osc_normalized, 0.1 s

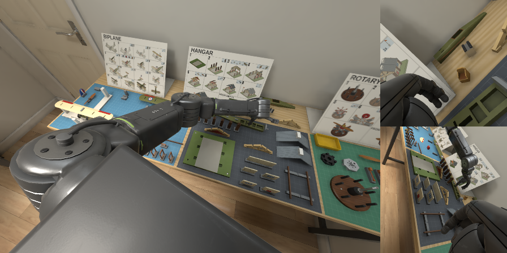R 300 -449 1043, 0 0 -100, 50 86 0, 28, tips 12 12 105, 13 67 105, 5 37 62, -9 34 55, -18 33 50. L 643 1 855, 0 0 -100, -98 -17 0, 52, tips 12 -7 105, 20 -71 105, 5 -72 105, -8 -34 56, -18 -33 50. Base. Head 32 56. Camera 113 35 1429, 47 30 -83, 54 -84 0

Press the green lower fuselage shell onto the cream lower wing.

[0.000, 0.000, 0.000, 0.000, 0.000, 0.000, 0.31, 0.000, 0.000, 0.000, 0.000, 0.000, 0.000, 0.000, 0.000, 0.000, 0.000, 0.000, 0.000, 0.000, 0.000, 0.000, -0.008, 0.003, -0.015, 0.000, 0.000, 0.000, -0.28, 0.000, 0.000, 0.000, 0.000, 0.000, 0.000, 0.000, 0.000, 0.000, 0.000, 0.000, 0.000, 0.000, 0.000, 0.000, 0.000, 0.000, 0.000, 0.000, 0.000]
